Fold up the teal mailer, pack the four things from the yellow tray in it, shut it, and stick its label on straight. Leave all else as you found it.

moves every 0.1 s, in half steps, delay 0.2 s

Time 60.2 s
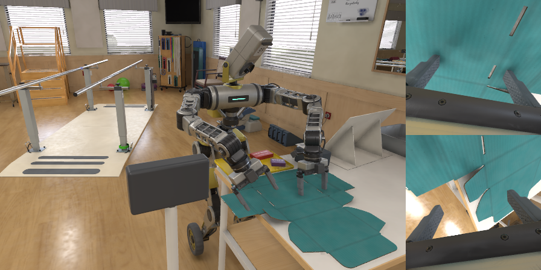C520 R551629447553584487582453533110e485581516 L611646484508598481593500537110e629576561

L480510492
hold
hold
hold
R527514494495504497500 L496512501
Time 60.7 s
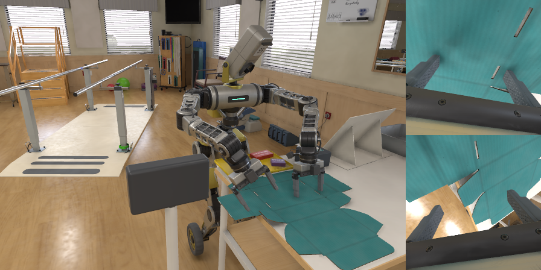C520 R551629446553584486582453533110e485581516 L606646482508598481593500537110e624577559

R553528489491506494500 L498514500
R554540495493504495500 L498516500
R535540501 L498518500
R524528505e513506502
R520508506 Le498500500
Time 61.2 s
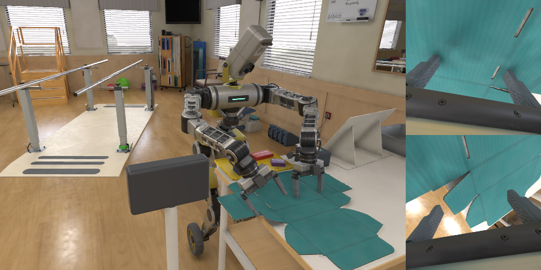C520 R560635446555581481582452533110e490584516 L606646482508598481593500538110e624577559

R520482506
R524460507500500500487
R533450510497502496500
R542454514498502492467
R548480517503502485500
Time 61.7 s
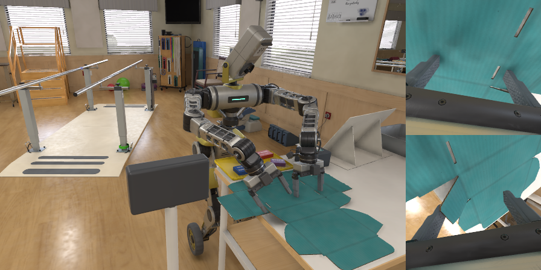C520 R566632448555581480582452532097e492582516 L606646482508598481593500538110e624577559

R559506521506502480479
R555536521505500485500
R548552517501500494500
R533556512
R522550508e521518504
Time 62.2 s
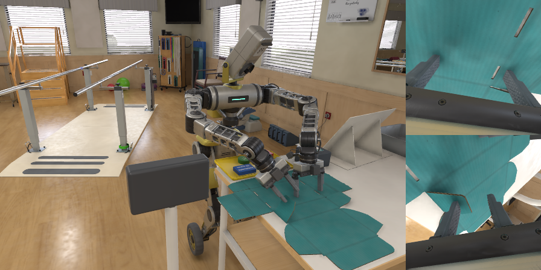C520 R579631453564574481576442530048e494584516 L606646482508598481593500538110e624577559

R511536502
R506514499500500502497
R504468499501498506500
R503428504502496512500
R484410513503494514500
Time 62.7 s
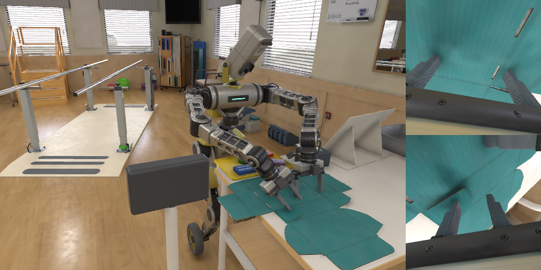C520 R583639455563575481576443530044e499588517 L606646482508598481593500538110e624577559

R463424528507494515500
R437456541511492512500e432458497
R422486550514490509500e416476501
R413502556516490507500e407488506
R414506558518490507519e413494512
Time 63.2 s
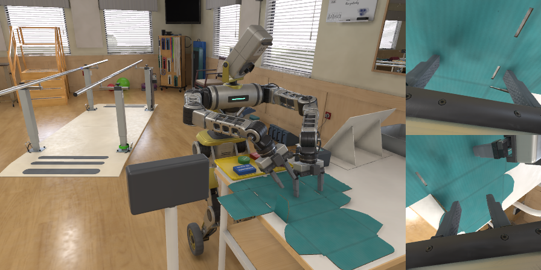C520 R574621462555583488581451532044e492575515 L606646482508598481593500538110e624577559

R414512560518490509500e418500517
R417518562516490509540e422504520
R419526563516490509523e427504523
R419530563516490507526e431508524
R421532563516490507500e436510527
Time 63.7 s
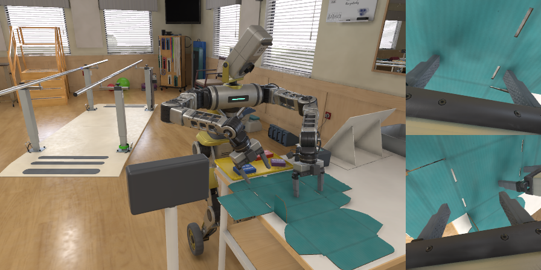C520 R552623478550587504581452532087e469574519 L606646482508598481593500538110e624577559

R428530557516492507500e442510528
R454520536511494506500e465506519
R484508511
hold
hold
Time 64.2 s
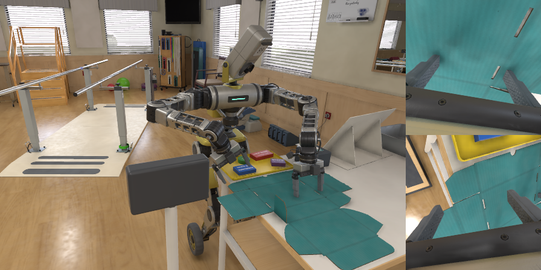C520 R535629492544588517582453533110e453576525 L606646482508598481593500538110e624577559

hold
hold
hold
R501504496
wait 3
R511526502
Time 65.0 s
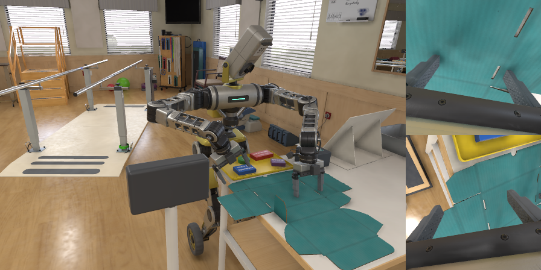C520 R535630491544588517582453533110e454576525 L606646482508598481593500538110e624577559

R522548506
R526558509
R526554509
R524548507
R519538504
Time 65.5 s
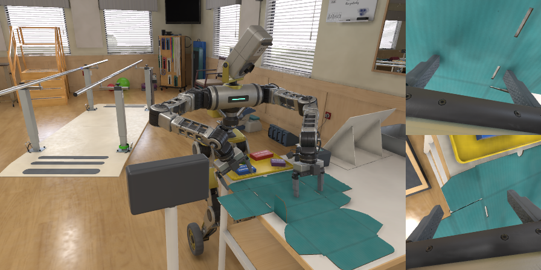C520 R539639493544588518582453533110e456579524 L606646482508598481593500538110e624577559

R513512504
R509486502
R508470500e504482497
R511462502e504478497
R517456505e504476497
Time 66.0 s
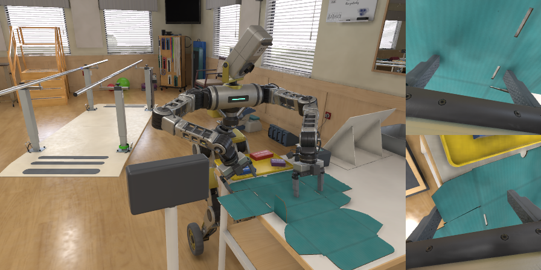C520 R543642494544588517582453533110e459582522 L606646482508598481593500538110e624577559

R526452509502500498488
R535452513501500496500
R544454516503500493460
R553476520507500486467
R559504521508500480477
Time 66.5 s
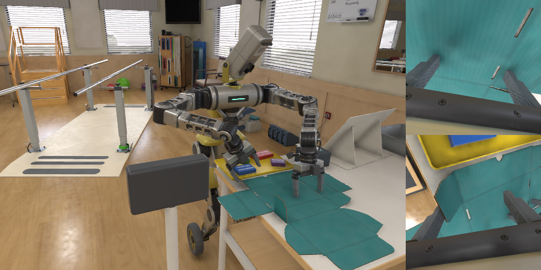C520 R549630497545588517581452532085e461576522 L606646482508598481593500538110e624577559

R555536520505500485500
R548552517
R535556511e527520492
R522550506e523514493
R511534502
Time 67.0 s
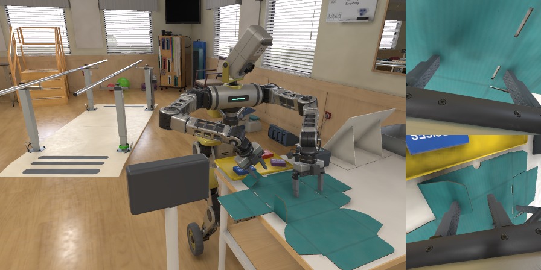C520 R563635502554582521576442530047e467581519 L606646482508598481593500538110e624577559

R506514501500500502497
R504470501499500506500
R504430497498500509500
R493410483496500509500 L498518500500500500500
R475420466496500509500
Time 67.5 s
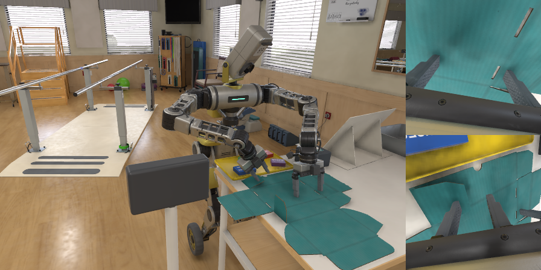C520 R565636503551583520578445531044e470581518 L606646482508598481593500537110e624577559

R456450444
R444476426e485492505
R437494419502500500500e487496505
R435498419502500500516
R433508422
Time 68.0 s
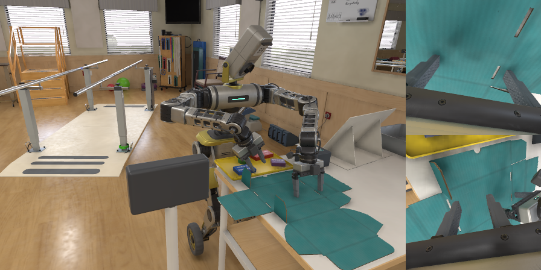C520 R555621490547586518580449532044e469573519 L606646482508598480593500537110e624577559

R434520424500500500525
R432532428
R433540432500500500525
R434544436
R437544441500500500500
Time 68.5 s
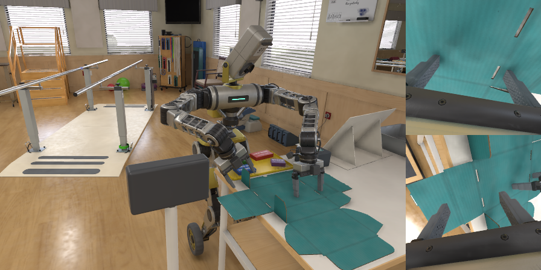C520 R537625471548586519580449532099e468576519 L606646482508598480593500537110e624577559

R460530463
R487512484
R499502496
hold
R502506498
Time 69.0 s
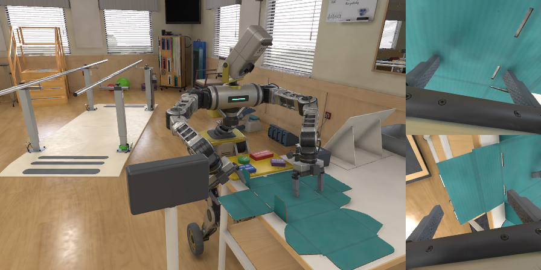C520 R526632461548585519579448532110e474581517 L606646482508598480593500537110e624577559

R512522500
R523540502e512512500
R527548503e518514496
R523546503
R521542504
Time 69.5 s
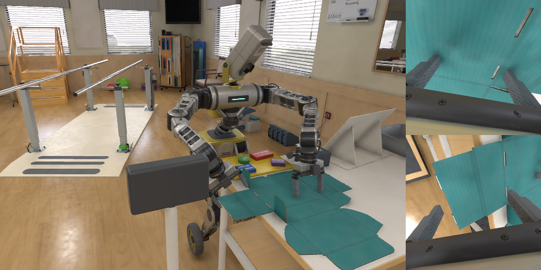C520 R529637462548586519580448532110e475582517 L606646482508598480593500537110e624577559

R519530504
R513506504
R508480500
R508462500
R515456503
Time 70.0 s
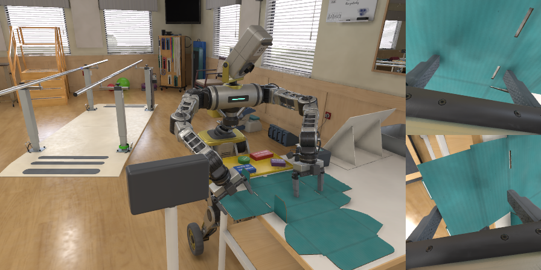C520 R534643463548586519580448532110e478586517 L606646482508598481593500537110e624577559

R528454509501500496500
R546454517503500493500
R564454524503498493500
R573454526503498495478e518476496
R575450528
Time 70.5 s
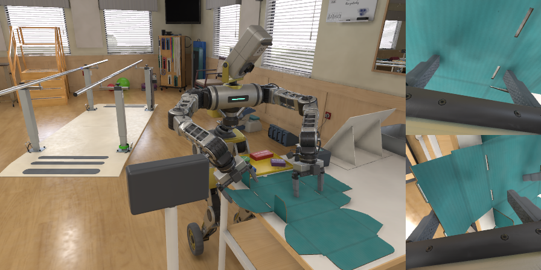C520 R540631465549585519579447531110e476581517 L606646482508598480593500537110e624577559

R573448528502500498466
R579462529
R584482530500500500490
R586502532
R580508531e546496497
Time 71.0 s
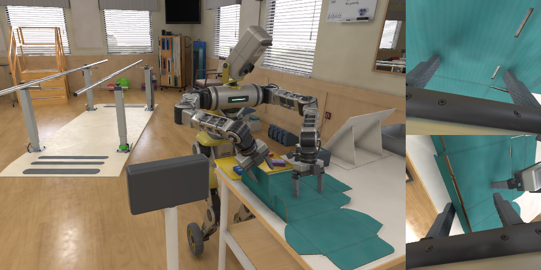C520 R560620473551584520578446531056e483575516 L606646482508598480593500537110e624577559

R547482519497500507500
R513444505495498513500
R498430498493492516500
R498440498495484513500
R500448500496478509500
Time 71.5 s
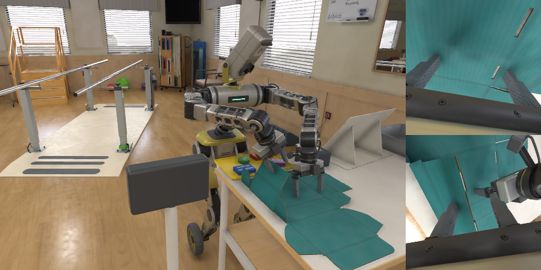C520 R572612479545588518581452534056e493570516 L606646482508598480593500537110e624577559

R500456502495474507500 L498516500
R504488501492470502500 L498504500498500502500
R509520502489468496500 L498488500495500503500
R509538502487468495500e494512499 L505470497493500504500
R509534504484468493500 L517456493491500504500
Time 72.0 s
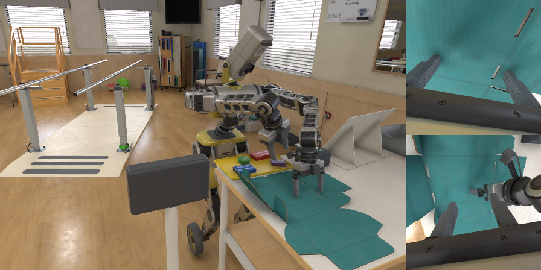C520 R573603479535591521573459554056e503563518 L606646482507598480593501537110e625577559

R509536504484466493500 L528456486491500506500
R509538504486466493506 L537462480491498506500
R509536504486468491500 L545470479489498506500
R509536504484468491507 L551478480489500504500e521496512
R509536502484466493500 L556488483491500504500e518500511
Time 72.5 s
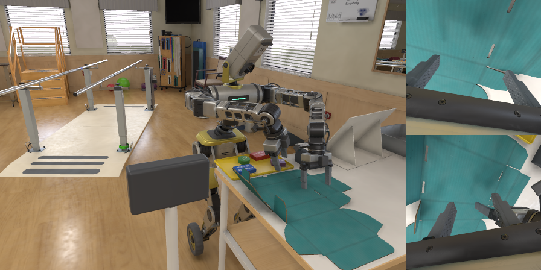C520 R575612480535592520550464579062e502568517 L612636479503596472592508538110e631573562

R509536502484466493506 L556496485491500506500e518504511
R509536502486468493500 L559504488489498506500
R507536503486468493506 L555508491489498504500
R507536505484466493500 L536506495
R507536503484466493506e500514500
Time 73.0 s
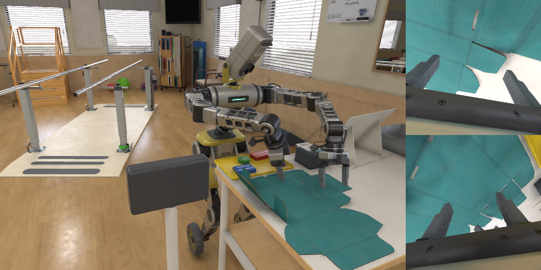C520 R577622481536592518521474594081e501573516 L627634474499593462591516537110e636573566

R507536503486468493500
R509536502486468493506
R509538504484468493500
R509536502484468493506
R507536503486466493500
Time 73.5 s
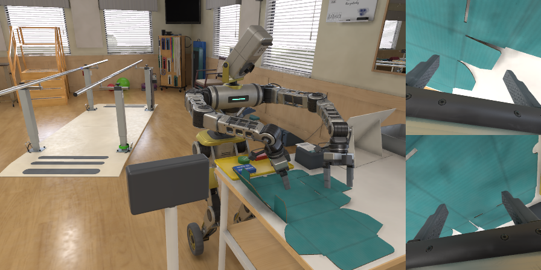C520 R579632482537592516489487599093e501578516 L630634474498592461591517537110e638575567

R507536503486468493500
R505542503489478494500
R502544502493488497500
R500536500
R502524500
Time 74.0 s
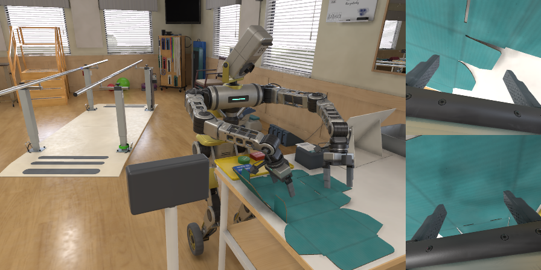C520 R581642483538591515464500593099e502584517 L630634474499592461591517537110e638575567

R502518500
R500522500
Re504504499
hold
R500522500
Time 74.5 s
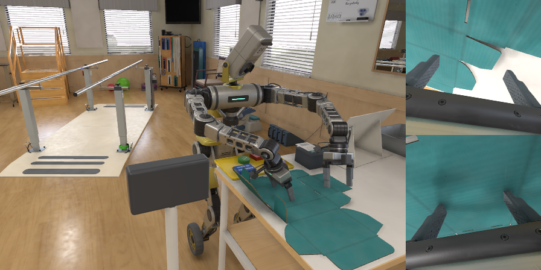C520 R581645483538591515463500593099e503587517 L630634474499592461591517537110e638574567

hold
hold
hold
L501504496
L503504495
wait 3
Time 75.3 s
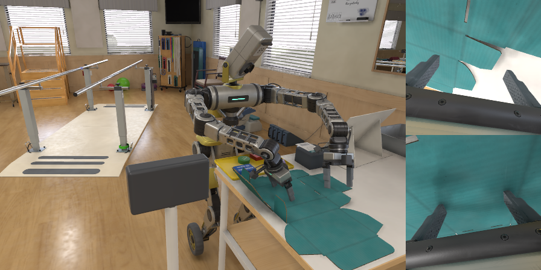C520 R581646483538591515463500593099e503587517 L630634474499592461591517537110e638575567

L498526492500502500500
L495548487
L496552489
L494538493500500502500
L490520492498500509500
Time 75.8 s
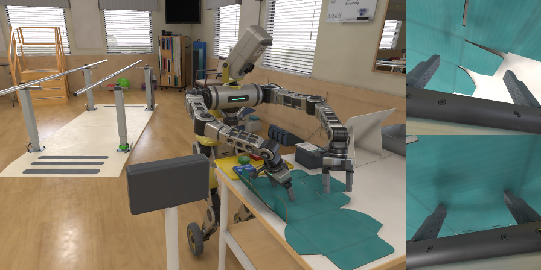C520 R581646483538591515463500593099e503587517 L629640473498592461592517536110e636578565

L482502491495500515500
L484486491490500522500
L491474494489500529500
L493462493488502529500
L486458493489502527496
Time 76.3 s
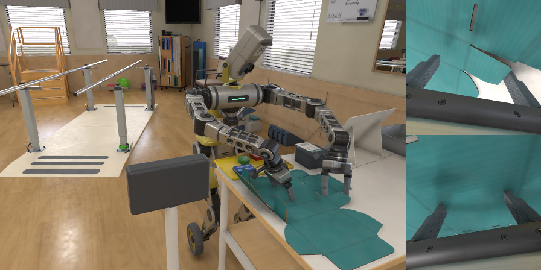C520 R581645483538591515463500593099e503587517 L627641471488589456589530535110e636582566

L473452489492500520500
L460450484493500516465e499480496
L447460478491500518500
L440484475488498521471
L442520475491498516500
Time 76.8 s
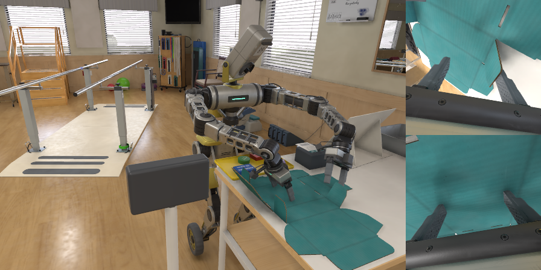C520 R581646483538591515463500593099e503586517 L621629469471581449581549532071e640580569

L448548476495500507497
L460562482
L473558487
L488540492
L495516497502500500500
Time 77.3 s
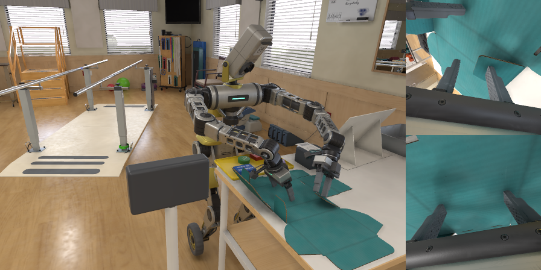C520 R581646483538591515463500593099e503586517 L607637464464575445576557529045e635586565

L500468498505500495500
L500428500508502490500
L509410514512504487500e511428502
L520426539516504487500
L537456564522504485500
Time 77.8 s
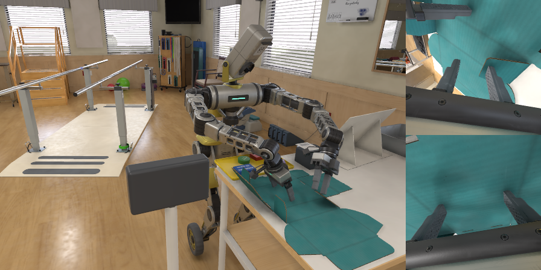C520 R581646483538591515463500593099e503586517 L606630464468579448579553531045e633583564

L544484585524504485500
L542504596525506485500
L532512600527506484523
L516526599527506484500e536478538
L499536598527506484537
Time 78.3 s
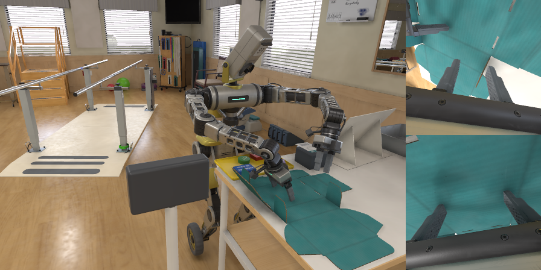C520 R581646483538591515463500593099e503587517 L615622484478591466587534536045e644570572

L487548597527506484500
L478552592527504484520
L475552591525504485500e506494507
L476548584524506487500
L486530554517504493500
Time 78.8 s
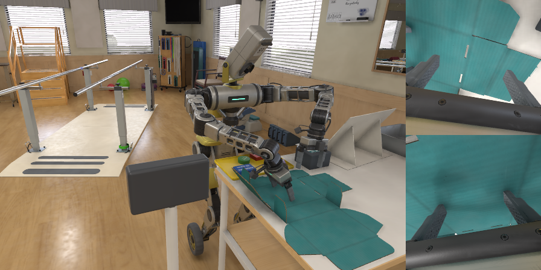C520 R581646483538591515463500593099e503587517 L613632510491599489592512538110e650567579

hold
L500502500502500500500
hold
hold
L499528496
L497552496
